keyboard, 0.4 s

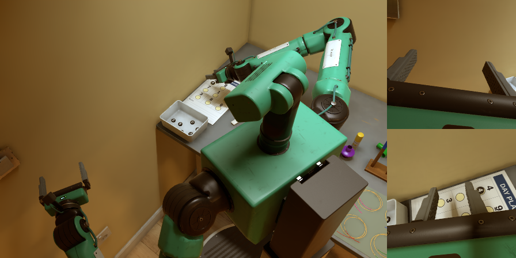R 44 1078 1181, -61 57 55, 71 9 69, 45. L -434 890 551, -37 7 93, 93 -6 37, 110. Base. Camera 1213, -3 78 63, 100 4 0

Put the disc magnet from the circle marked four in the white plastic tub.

R> d13 f49 w44 k1 e11 l6
